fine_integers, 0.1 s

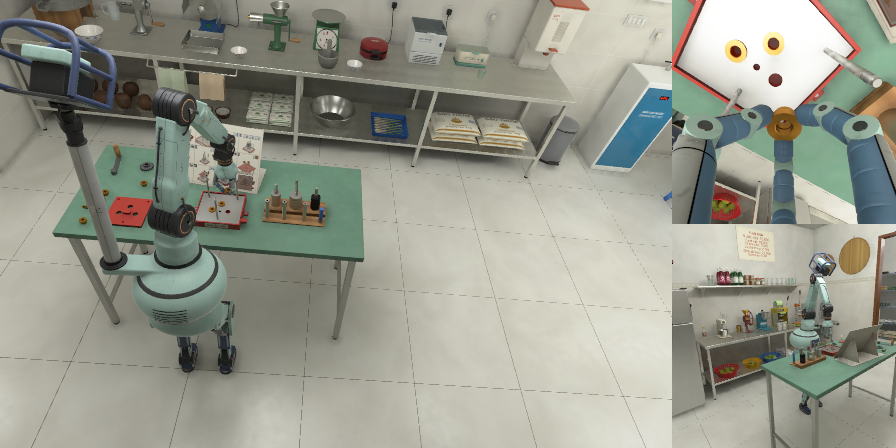R 310 -130 155, 0 -1 -100, 11 -99 1, 23, tips 0 -20 146, 17 10 146, -17 9 146. Base. Camera -1055 -401 1437, 68 -11 -73, -3 -99 11
30980,-12973,15465,31269,1742,65,2332,0,-1952,14650,1741,977,14622,-1706,942,14619,0,0,0

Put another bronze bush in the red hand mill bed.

30208,-12035,10465,31335,1883,-5,832,0,-287,13857,-102,-263,13520,225,-116,13501,-7,-14,0
